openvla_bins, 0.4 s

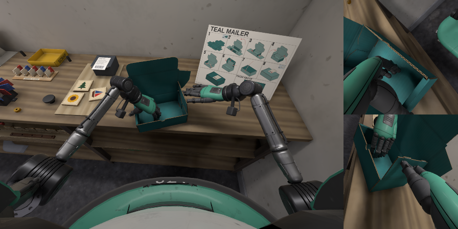R 132 -35 623, -16 48 87, -84 -53 14, 25, tips 55 104 74, 17 139 100, 4 150 106, -17 142 102, -40 123 85. L -127 12 654, -28 43 86, -96 -19 -21, 96, tips 17 20 120, 18 -97 126, 4 -100 126, -12 -96 122, -28 -97 106. Base. Head -1 55. Camera 1437, 0 -57 -82

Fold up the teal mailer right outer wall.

122 128 127 127 129 124 79 128 128 128 133 130 124 128 128 127 128 128 128 128 128 128 128 128 128 128 128 128 231 128 126 128 128 129 128 128 129 128 128 128 128 128 128 128 128 128 128 128 128
